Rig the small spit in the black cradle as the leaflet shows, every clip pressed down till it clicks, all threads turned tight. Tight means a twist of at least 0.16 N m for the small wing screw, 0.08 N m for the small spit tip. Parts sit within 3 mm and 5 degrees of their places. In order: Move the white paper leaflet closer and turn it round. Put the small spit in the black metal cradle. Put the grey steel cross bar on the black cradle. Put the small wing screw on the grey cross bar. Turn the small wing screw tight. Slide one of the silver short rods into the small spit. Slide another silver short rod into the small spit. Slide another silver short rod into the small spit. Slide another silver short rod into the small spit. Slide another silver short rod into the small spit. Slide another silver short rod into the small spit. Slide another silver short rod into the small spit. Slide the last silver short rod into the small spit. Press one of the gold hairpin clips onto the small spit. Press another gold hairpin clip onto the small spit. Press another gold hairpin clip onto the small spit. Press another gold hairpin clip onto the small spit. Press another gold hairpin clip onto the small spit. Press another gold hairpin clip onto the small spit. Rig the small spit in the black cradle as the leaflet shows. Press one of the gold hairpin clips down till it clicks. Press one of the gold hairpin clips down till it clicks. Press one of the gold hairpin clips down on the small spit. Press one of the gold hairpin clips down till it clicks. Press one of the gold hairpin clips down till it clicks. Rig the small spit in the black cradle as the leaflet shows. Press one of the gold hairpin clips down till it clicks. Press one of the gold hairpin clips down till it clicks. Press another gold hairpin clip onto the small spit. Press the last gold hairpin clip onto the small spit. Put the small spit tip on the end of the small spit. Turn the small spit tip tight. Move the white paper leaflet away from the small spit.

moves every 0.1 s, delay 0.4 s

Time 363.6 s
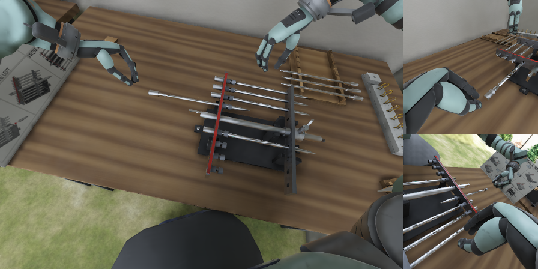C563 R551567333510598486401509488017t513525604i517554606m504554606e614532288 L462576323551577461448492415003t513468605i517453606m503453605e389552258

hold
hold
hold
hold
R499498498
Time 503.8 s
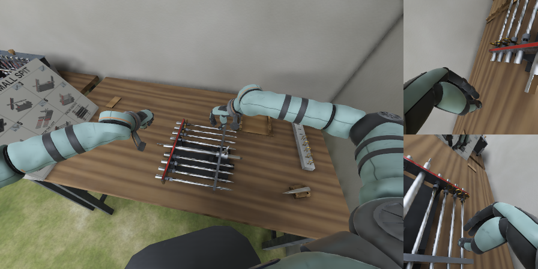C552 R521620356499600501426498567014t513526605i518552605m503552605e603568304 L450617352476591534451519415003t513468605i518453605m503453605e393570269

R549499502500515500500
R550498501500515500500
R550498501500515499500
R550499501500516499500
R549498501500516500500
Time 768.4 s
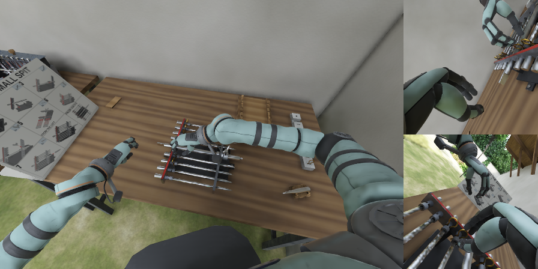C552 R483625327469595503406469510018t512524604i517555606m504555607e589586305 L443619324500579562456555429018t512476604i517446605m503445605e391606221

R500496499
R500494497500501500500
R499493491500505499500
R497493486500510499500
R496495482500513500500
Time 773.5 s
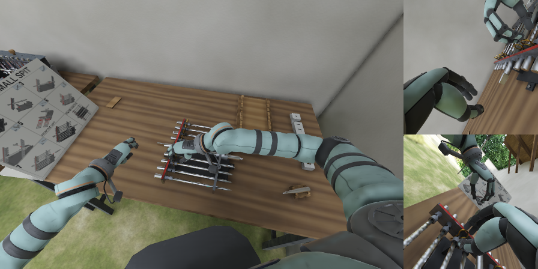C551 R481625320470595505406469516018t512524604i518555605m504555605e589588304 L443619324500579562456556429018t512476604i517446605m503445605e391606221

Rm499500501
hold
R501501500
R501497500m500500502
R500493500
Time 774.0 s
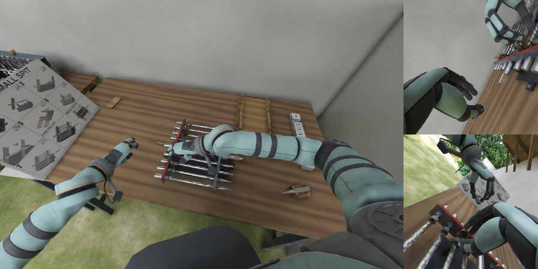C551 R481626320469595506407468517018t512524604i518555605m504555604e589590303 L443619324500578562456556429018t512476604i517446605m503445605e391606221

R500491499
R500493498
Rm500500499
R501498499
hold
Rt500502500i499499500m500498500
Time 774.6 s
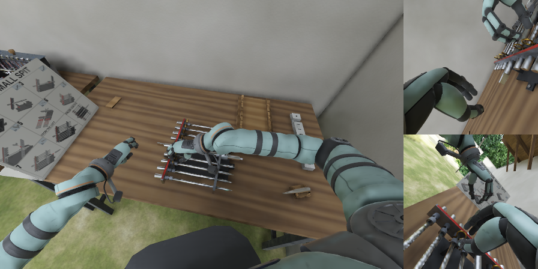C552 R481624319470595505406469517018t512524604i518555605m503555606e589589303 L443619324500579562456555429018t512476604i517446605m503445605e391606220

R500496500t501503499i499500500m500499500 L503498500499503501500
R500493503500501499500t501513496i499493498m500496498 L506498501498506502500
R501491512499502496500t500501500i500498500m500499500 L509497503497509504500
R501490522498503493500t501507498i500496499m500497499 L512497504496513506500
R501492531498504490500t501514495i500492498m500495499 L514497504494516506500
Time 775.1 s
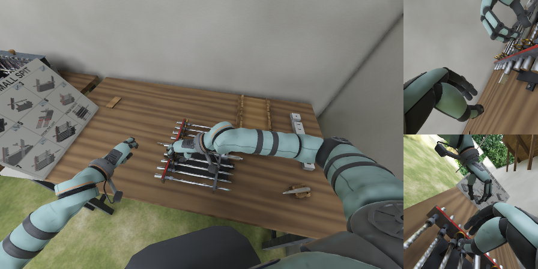C551 R481623320470595505406469517017t512524604i518555605m503554605e589589303 L443619324500579562456556429018t512476604i517446605m503445605e391606221

R501494537498504488500t500497501i500502501m500501501 L515497505494516506500
R501495538497505488500t500503500i500498500m500499500 L515496505494516506500
R501496536497505488500t499489504i500505502m500503502 L515496504494516506500
R501500528498503490500m500502501 L515495504494517507500
R501504519499503494500 L515495504494517507500
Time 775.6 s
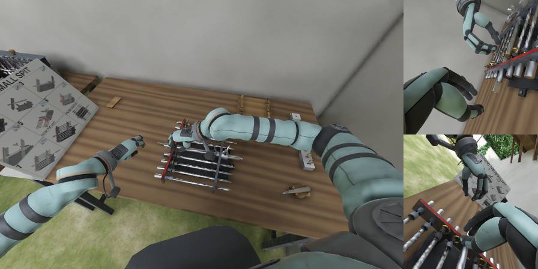C551 R482620329480598504405479522003t514534602i517549604m503550604e585581310 L449619326505583556438546437018t512476604i517446605m503445605e383594232

R501506509500502497500 L515497504494516506500
R502506502 L516498505494516506500
L516499505494516507500e516467533
L516501505494515507500
L517502504494516507500
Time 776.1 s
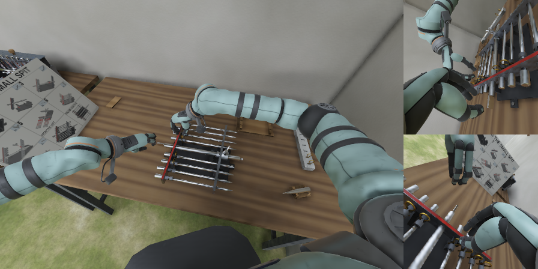C552 R483620346499600500405499530011t513528605i517552605m503552605e575573317 L457618328509589544416531455018t512476604i517446605m503445605e380572251

L516501504495516506500
L516501504495516506500
L516502504494516506500
L517502504494516507500
L516503504495515507500
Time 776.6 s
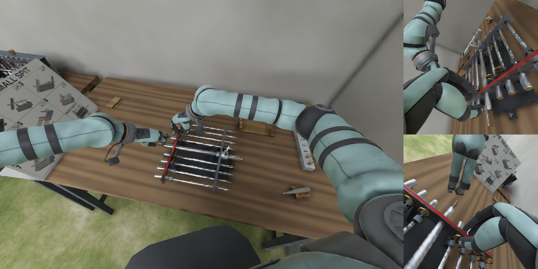C552 R483622347500600500405500530013t512527605i517552605m503552606e574573316 L465619332509595531403515480018t512476604i517446605m503445605e388558268

L513505503496512505500
L509507501497509503500
L505506500498505502500
L501505499
hold
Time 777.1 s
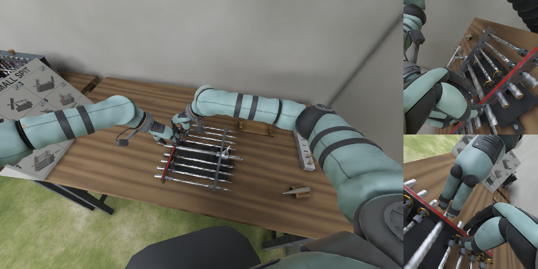C552 R483622347500600500405500530013t512527605i517552605m503552606e574573316 L474621334505598519401503510018t512476604i517446605m503445605e401561279

hold
L500499499
R500499499
hold
hold
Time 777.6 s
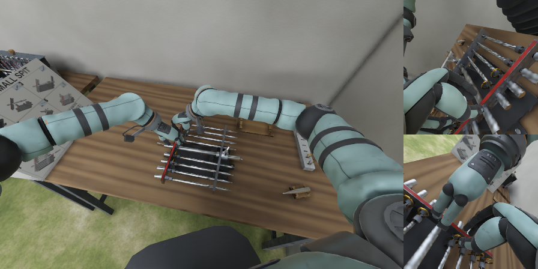C552 R483622347500600500405500530013t512527605i517552605m503552606e574573316 L476625335503599515402500519018t512476604i517446605m503445605e407563281

hold
R499498499
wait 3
R500500498 L500500499
R500502498 L500502499
R500504498 L499504499501501500500
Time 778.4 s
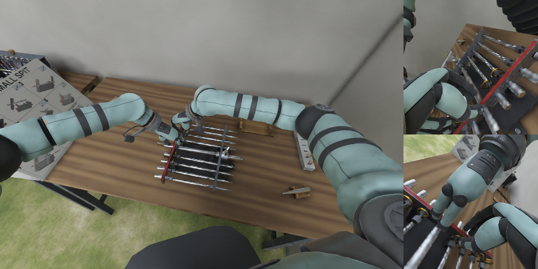C552 R483622347500600500405500530013t512527605i517552605m503552606e574573316 L476625335503599515402500519018t512476604i517446605m503445605e407563281

R499506498500501500500 L499506499
R499507498 L500507498
R500506499 L500506498
R501504499 L500504499
R501502498 L500502499
R500500498
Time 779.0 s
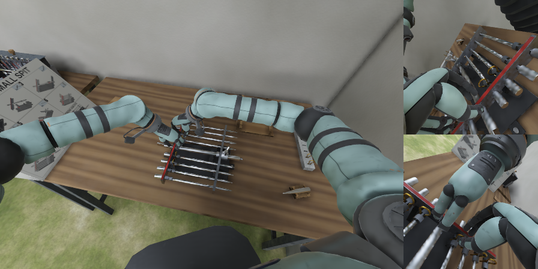C552 R482625347500600500405500531013t512527605i517552605m503552606e574575316 L476627335503599516402500519018t512476604i517446605m503445605e407565281

hold
hold
hold
Ri501500500
Lt500496500i500504500m500505500
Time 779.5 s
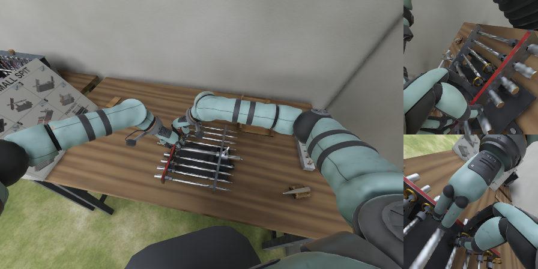C552 R483627347500600500405500531013t512527605i517552605m503552606e574576315 L476630335503599516402500519018t512476604i517446605m503445605e408567281

hold
Li500504500
L500499499t500497500i500505500m500505500
Lt500497500m500505500
Li500505500
Lt500497500i501500500m500499500
Ri499500500 Lt500501500i500501499m500501499
Lt501488496i499509496m501505498
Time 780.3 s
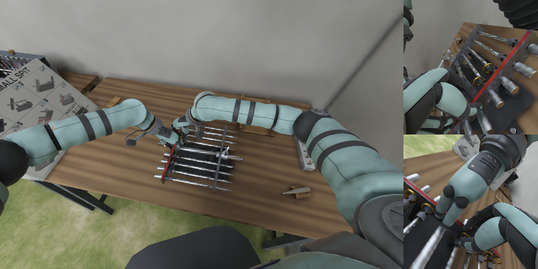C552 R483627347500600500405500531013t513527605i518552605m503552606e573576315 L476630335503599516402500519008t513472604i517451605m503451605e408567281

Lt503475488i498519491m501510495
Lt505467481i498524487m501513493
Lt505469482i498523488
Li497522488m500512494
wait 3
R500499499t500506500i500495500m500494500
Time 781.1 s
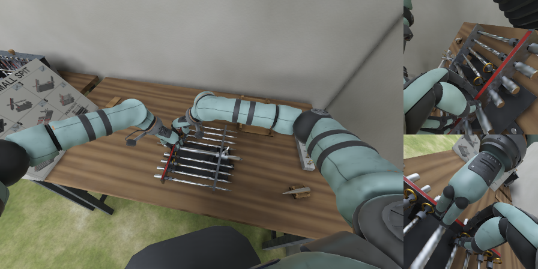C552 R482627347500600500405500531013t513527605i517552605m503552606e573576315 L476630335503599516402500519002t513468603i518454605m505453604e408567281

hold
Rt500506500i500495500m500494500
Rt500506500i500494500m500494500
R500499499t500505500i500495500m500495500
Rt501507497i500496498m500497498
R500500499t502521490i499488493m501493495
Rt504532481i499480488m501489492 L499499499
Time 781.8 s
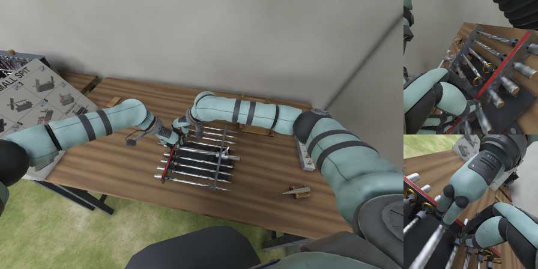C552 R483627347500600500405500531002t513532605i517547606m503547606e573576315 L476630335503599516402500520002t513468603i517454605m504453605e408567281

R500498499t505534478i499478487m501487492 L499501499
Rt505533479 L499502499
R499496500m502487493 L499503499
R499494499t505532480
R499492499 L499504499
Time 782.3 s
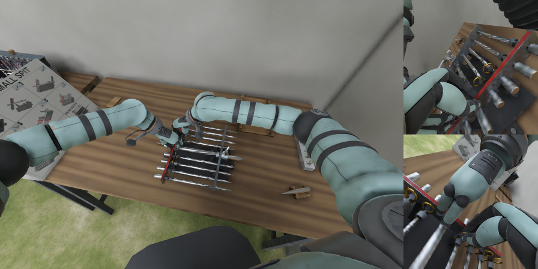C552 R483628347500600500405500531000t513535604i517545605m502545605e573577315 L476630335503599516402500520002t513468603i517454605m504453605e408567281

R499490499
R499489499
R499489499
R500490499
hold
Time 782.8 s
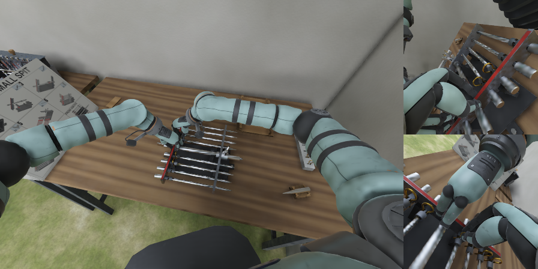C552 R483627347500600500405500531000t513536604i517545605m503545605e573576316 L476630335504599516402500520002t513468603i517454605m504453604e408567281

hold
hold
hold
R500500500
hold
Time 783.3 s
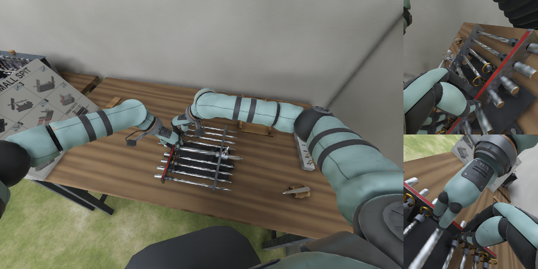C551 R482625347500600500405500531000t513536604i517545605m503545605e574575317 L476631336503599516402500520002t513468603i517454605m504454604e408567282

hold
hold
R501499500500498500500t504527485i499482491m501490495 L499503499t504476488i499518491m500509496
R501500500500496500500t502521489i499486494m501493496 L499502499t503481492i499514494m500507498
R500500499500494500500t502518492i500489495m501494497 L499501499t502485494i499512495m500506498
R499500499501493500500t501515494i498491496m500494497 L499499499t502488496i500510496m500505499
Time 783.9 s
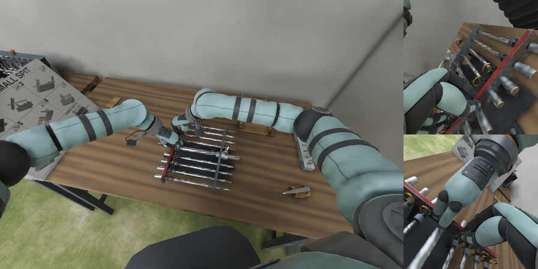C551 R482625347500600500405500531000t513536604i517545605m503545605e573575316 L476630335503599516402500520002t513468603i517454605m504453604e408567281

R500501499501494500500t501513495i496493497m500495497 L499499499t502490497i501509497m500504499e501496502
R500502499500496500500t501512496i497494498m500495498 L499498499t502491497i501508497e501496502
R500501499t501511496i499494498m500496498 Lt501492497i500507497m500503498
R499500498t501508497i500495498m500497499 Lt501494498i500505498m500503499
Rt500503499i500498499m500499499 Lt500498500i500502500m500501500
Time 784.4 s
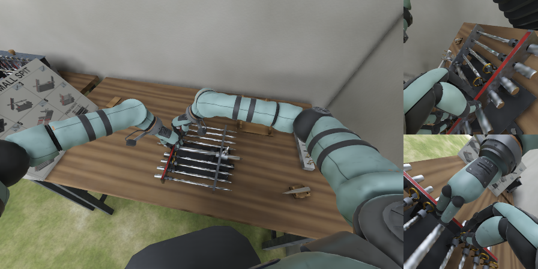C552 R483626347500600501402500522000t513534604i519544605m504546605e573575316 L476630335503599516402500520003t512469604i517454605m504453605e408567281

Rt500499500i500500499m500501500 Lt500501500i499500500m500500501
R500499499t500499500i500501500 Lt500501500i499499500m500499500
Rt500498500i500502500m500502500 Lt500502500i500498500m500498500
Rt500498500i500503500m500503500 Lt500502500i500498500m500497500
Rt500494500i500505500m500505500 Lt500505500i500494500m500493500
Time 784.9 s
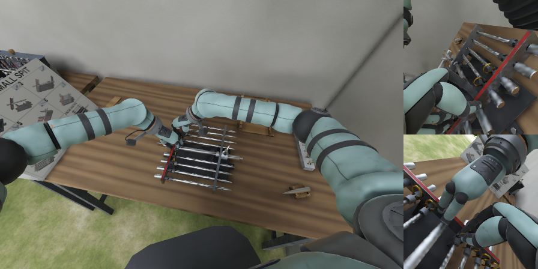C552 R483627347500600501402500519000t513534605i518546605m503546605e573576316 L476630335503599516402500520005t513470604i518452606m503452606e408566281

hold
Lm500493499
Li500499500
Lm500498500
Lm500501501
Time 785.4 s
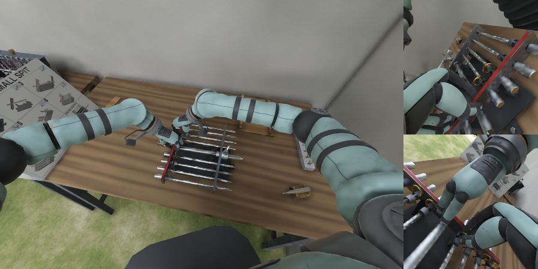C552 R483627347500600500402500519008t513529605i518550605m503550606e573576316 L476630335503599516402500519013t513473604i517448606m503448605e408566281

Lm500502501
hold
L500499499m500502500
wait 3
R499498498
hold
hold
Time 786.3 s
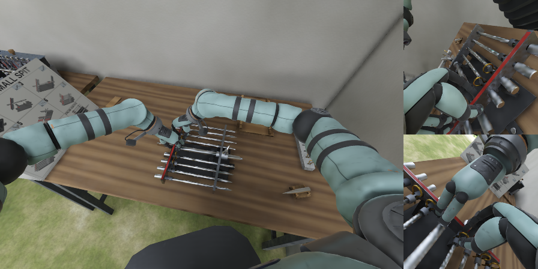C552 R483627347500600500402500519013t513526605i518552605m503552606e573576316 L476630335503599516402500519017t513476604i517446606m503446605e408566281

R500498499
hold
R500497499 L500498499
R500495499 L500495499
R501491500 L500491499
R501486502 L500487498
R502486508 L500485501501500500500t500496501i500506500m500505500
R504490518500502500500 L500486505503500498500
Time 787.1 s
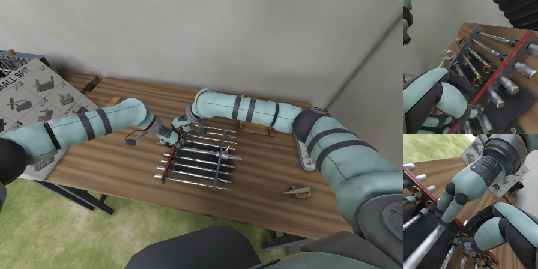C552 R483626347500600500402500519013t513526605i518552605m503552606e573576316 L476630335503599516402500519017t513476604i517446606m503446605e408566281

R505494528500503500500 L500489510505501496500i500506500m500505500
R506496534500503499500 L501493516507501494500t500498499m500501499
R506498533 L501495521509501493500t501491497i500507498m500503499
R505500528500502500500 L501496523510502492500t500497500i500501500m500502500
R504501520 L501497522510502492500t500494498i500504498m500502499
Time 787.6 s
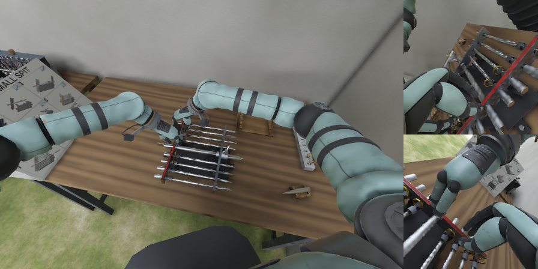C552 R484621353500600500402500521013t513526605i518552605m503552606e573573317 L476623337505598519402501520010t513473605i517450606m503450605e407563282

R503502509501501500500 L501497520510501492500t501489496i500507497m500504498
R501501502501501500500 L501499517509501494500t500501500i500498500m500500501
L501504511506501496500m500499501
R500499499 L500506505503500498500t500504502i500497501
L500505501501500499500
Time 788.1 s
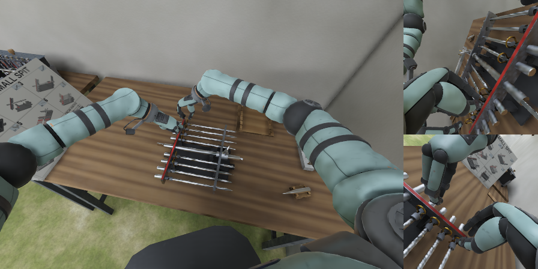C552 R487621368500600499403500524013t513526605i518552605m503552606e566572318 L477621350520592534404512524000t513466603i517456604m503453604e410570281

L500502499
hold
L500499498
hold
hold
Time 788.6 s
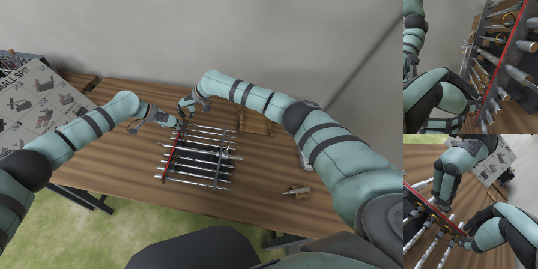C552 R487622369500600500403500525013t513526605i518552605m503552606e565572318 L477624355525588540405515526003t513468604i518453605m503453605e414575281

R500500498 L500499499
R500502498 L500500499
R500504498 L500502498
R500506498 L500503498501499500500
R500506499 L500504498
R500505499 L500504498
R500504498 L500502499
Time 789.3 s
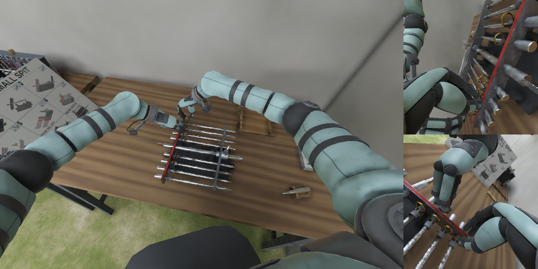C552 R487623369500600500403500525013t513526605i518552605m503552606e565573318 L477625355525588541405515526003t513468604i518453605m503453605e414575281

R500502498 L500500499
R500500499
hold
hold
Rt500504500i500498500m500496500 Li500499501
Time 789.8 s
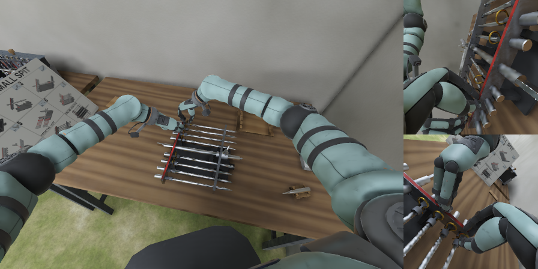C552 R487627369500600500403500525013t513526605i518552605m503552606e565575318 L478627355525588541405515526003t513468604i518453605m503453605e414577280

R500499499t500506500i500496500m500494500
Rt500506500i500496500
Rt500506500i500495500m500494500 Li501498500
Rt500506500i500495500m500495500
Rt500504500i500495500m500499499
Rt500503499i500497500m500497499
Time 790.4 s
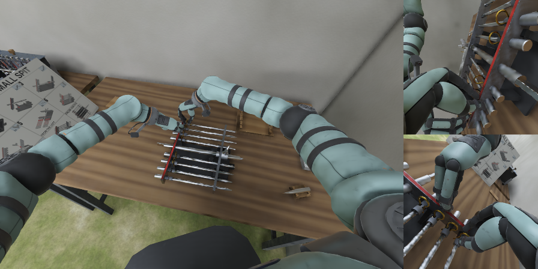C552 R487627369500600500403500525008t513529605i518550605m503549606e564575318 L478627355525588541405515526003t513468605i517454605m503453605e414577281

Rt502516493i499492496m501493496 Li500498501
Rt504529485i498483491m501488494
Rt505536477i498478486m501485491
Rt505535478i498479487m501486492
R500499499i498479488m502486492
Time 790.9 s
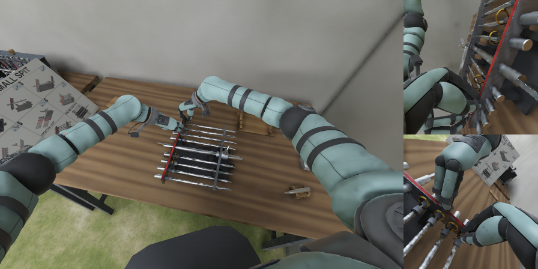C552 R487627369500600500403500525000t513533605i518545606m503545606e564575318 L478627355525587541405515525003t513468605i518453605m503453605e415577281

hold
R500499499
L500501499i501497501
R500498500 L500502499
R501497500 L500503499
R501495500 L500504499
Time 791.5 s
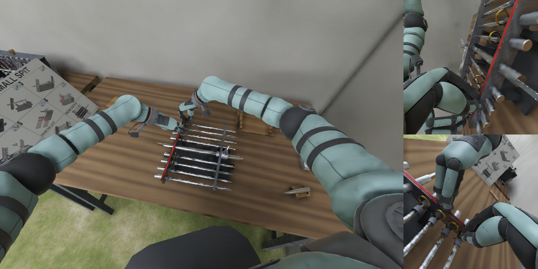C552 R487627369500600500403500525000t513535604i518544605m502544606e564575318 L477627355525588541405515525003t513468605i518453605m503453605e414577281

R500494500 L500505499
R500492500 L500506499
R500490500
R500490500t505534479i498478487m503485491 Li501496501
R500489500 L499506499
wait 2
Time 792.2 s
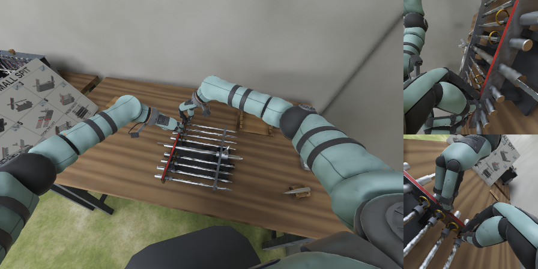C552 R487627369500600500403501525000t512535604i518545605m501545606e564575318 L478627355526587541405516525003t513468605i518454605m503453605e415577281

Li501496502
hold
hold
hold
R500500500
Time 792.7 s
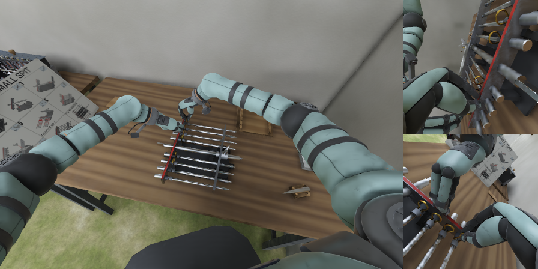C551 R487624369500600500403500525000t513535604i518544605m504545606e565574319 L477627355525587542405516525003t513468605i518453605m503453605e415578281

hold
Li501495501
hold
hold
R500500500500497500500t504529484i498483491m500488494 L500505500
R500501500500495500500t503523489i499487494m500490495 L500504500
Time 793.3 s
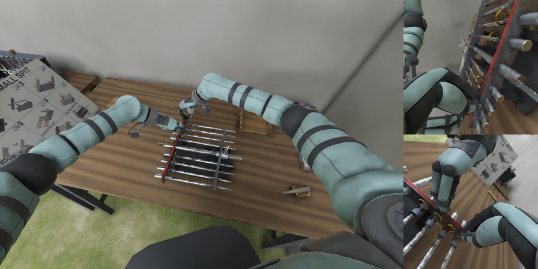C551 R487625370500600500403500525000t513535604i518544605m504545606e564574319 L477627355526587542405516525003t513468605i518453605m503453605e415578281

R500502500500495500500t503519491i499489495m500492496 L500502499e502497502
R501502500500496500500t502517493i497491496 L500500499
R501501499501497500500t502513495i496498499m499492496 L500498499
R501502499t503508497i498499500m500493497 L501496499
R501502500500500500500t503503499i501500500m500497499 L501496500i500499500
Rt502500500i502500500m501500500 L500496500i499503499
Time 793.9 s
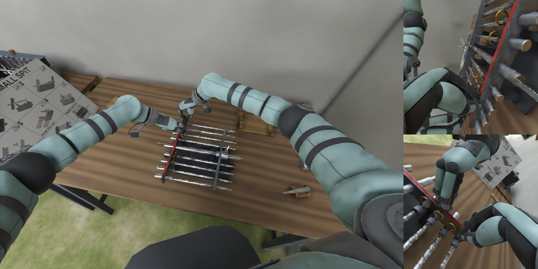C551 R486626370500600500402500519000t512537604i520540603m504546607e563575318 L477627355525587541405516525003t513468605i518452605m503453605e415577281

Rt502499500i502501500m501501500 Li499504499
Rt501499500i502502500m501502500
Rt501498500i502503500m501503500
Rt501494500i501508501m500505499
Rt501492500i500511502
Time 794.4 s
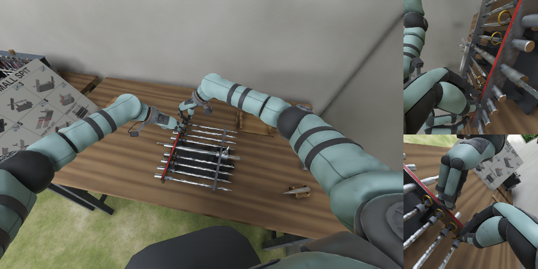C552 R487627369500600500401500517000t511535604i519541604m504547607e563575318 L477626355525588541404515525004t513468605i518450606m503453605e414576281

Rt500492500i498512502m499503499
Rt500496500i497505501m499501499
Ri497500500
hold
hold
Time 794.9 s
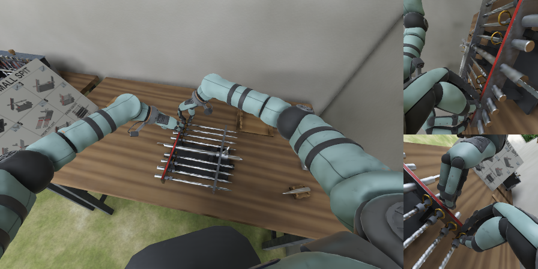C552 R487627369500600500401500517009t513529604i521550605m505552606e563575317 L477626355525588541404515525003t513468605i518453605m503453605e414576281

hold
hold
R500496499 L498496498
R500492499 L496492499
R501488498500500501500 L494487500
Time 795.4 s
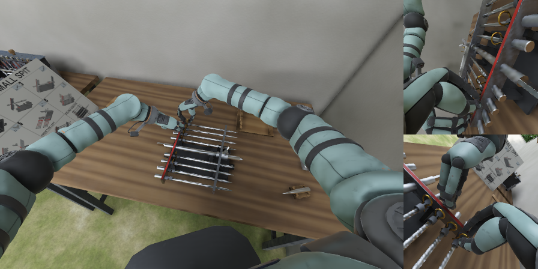C552 R487627369500600500401500517013t513526604i518552605m504552605e563575318 L477626355525588541404515525003t513468605i518453605m503453605e414576281

R502486498501500503500t500498500i500503500m500502500 L491485501500498500500
R505489498502500508500 L490487503499493499500
R508494497502500514500 L492491505498489499500
R510497497503500516500 L493495506498485499500
R511500497503500516500 L494497507498483499500
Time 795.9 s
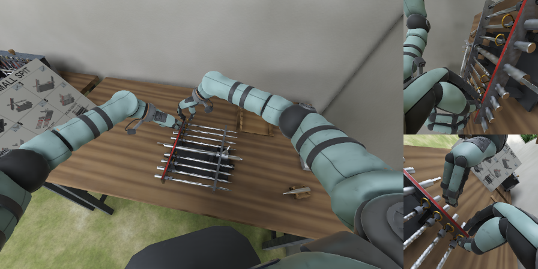C552 R487623369499600500401499517013t513526604i518552605m504553605e564574318 L475623355525588542404515525003t513468605i518453605m503453605e413574281

R508503497502501512500 L493498508498482499500e494491500
R504506498501501507500 L493498508497482499500e496488502
R501505499 L492498508497482499500e497487503
R499503499 L493498508498482499500e499484504
L493497508498482499500
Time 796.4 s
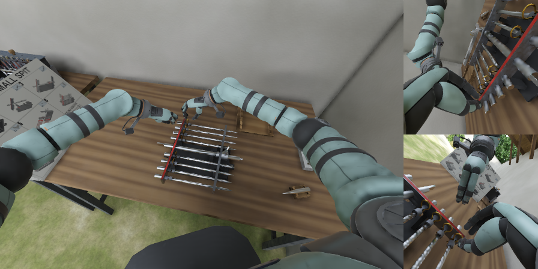C552 R491622368474596505405473517018t512524604i518555605m504554605e574581313 L470620359515589543401517499003t513468605i518453605m503453605e407571279

L493497507498482499500
L494498507498482499500
L494498508497482499500
L494498507497482499500
L494497507497483499500
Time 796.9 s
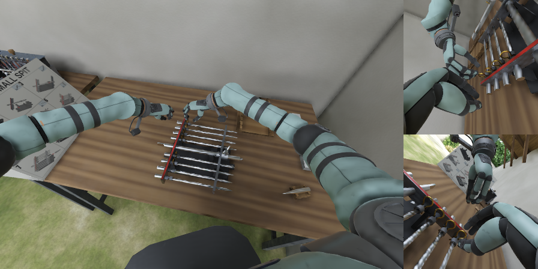C552 R491624368470595505406469517018t512524604i518555605m504554605e576585311 L466620365502591542408518464003t513468605i518453605m503453605e406562281

L495497505498487499500
L496498502499492499500
L498499499500496500500
hold
hold
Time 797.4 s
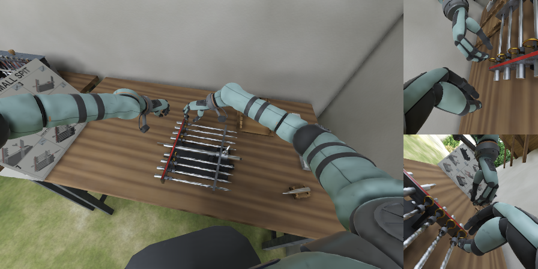C552 R491624368470595505406469517018t512524604i518555605m504554605e575585311 L462619370491593536425517436003t513468605i518453605m503453605e411548285

hold
hold
hold
R500497498
hold
R500498498 L500498497
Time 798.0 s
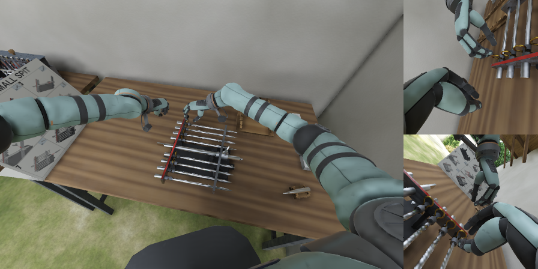C552 R491624368470595505406469517018t512524604i518555605m504554605e576585311 L461619370489593535429517432003t513468605i518453605m503453605e410551285

hold
hold
R498500498500502500500
R497501498500504500500 L500499498
R498501498501503500500
R499501499
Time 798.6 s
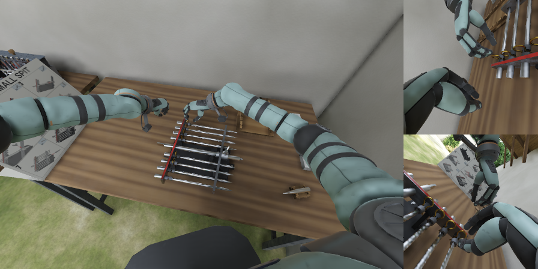C552 R491624368470595505406469517018t512524604i518555605m504554605e576585311 L461619370489593535429517432003t513468605i518453605m503453605e410551285

R500501499500499500500
R500500499500497500500
R500500500500495500500
R501499500500494500500
hold
